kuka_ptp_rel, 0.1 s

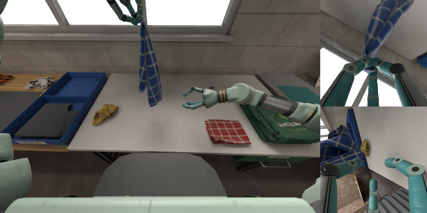R joints 73 62 -85 111 -68 35 -23, 504 -144 1015, 28 83 -47, -67 -18 -72, 50, tips 0 -33 147, 29 16 146, -29 16 146. L joints 119 27 -71 88 129 -114 64, 559 82 1355, 55 -25 -80, -60 55 -58, 0, tips 0 5 148, 5 -4 148, -9 -7 149. Torso joints 397. Base. Head 0 49. Camera 104 -1 1429, 66 0 -75, 0 -100 0

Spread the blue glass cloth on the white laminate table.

R: PTP_REL {A1 0.24, A2 0.49, A3 -1.15, A4 1.32, A5 -1.95, A6 -2.64, A7 3.66}
R: GRIP(50.0)
L: PTP_REL {A1 0.23, A2 -0.05, A3 -0.63, A4 -0.09, A5 -0.47, A6 0.91, A7 2.75}
L: GRIP(28.6)
